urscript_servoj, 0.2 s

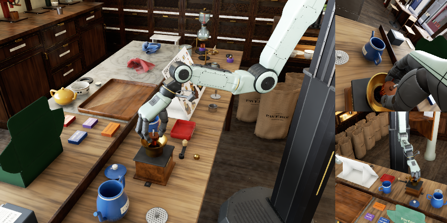R joints -1 16 91 9 -71 -15, 678 58 184, 0 -1 -100, 96 27 0, 31, tips 20 30 148, 31 79 150, 7 80 149, -13 51 68. Torso joints 837. Base. Camera 821 919 817, -19 -83 -52, -97 22 0
servoj([-0.0148, 0.2765, 1.5879, 0.1596, -1.2376, -0.2663])
rq_move(187)
set_thumb([0.020, 0.030, 0.148])
set_index([0.031, 0.079, 0.150])
set_middle([0.007, 0.080, 0.149])
set_ring([-0.013, 0.051, 0.068])
set_torso([0.837])
set_base([0.000, 0.000, 0.0000])

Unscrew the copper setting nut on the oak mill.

servoj([0.0488, 0.3270, 1.5126, 0.3641, -1.3023, -0.6028])
rq_move(219)
set_thumb([0.021, 0.050, 0.143])
set_index([0.030, 0.069, 0.147])
set_middle([0.007, 0.070, 0.146])
set_ring([-0.013, 0.052, 0.068])
